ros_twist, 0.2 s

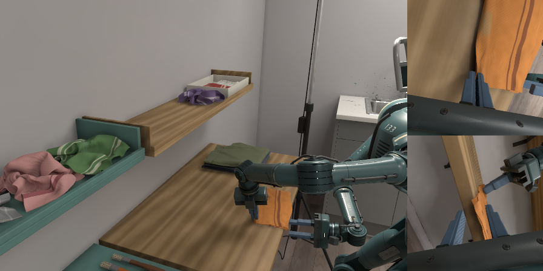R 374 161 799, 99 13 -7, 8 -1 100, 37. L 507 181 825, -12 -29 -95, -97 -16 17, 3. Base. Camera 249 1229 1509, 38 -86 -33, -91 -41 1

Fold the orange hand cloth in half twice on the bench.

right_twist: {linear: {x: 0.017, y: 0.003, z: 0.003}, angular: {x: 0.00, y: 0.00, z: 0.00}}
right_gripper: {position: 0.037}
left_twist: {linear: {x: 0.000, y: 0.000, z: 0.000}, angular: {x: 0.00, y: 0.00, z: 0.00}}
left_gripper: {position: 0.005}
cmd_vel: {linear: {x: 0.000, y: 0.000}, angular: {z: 0.00}}
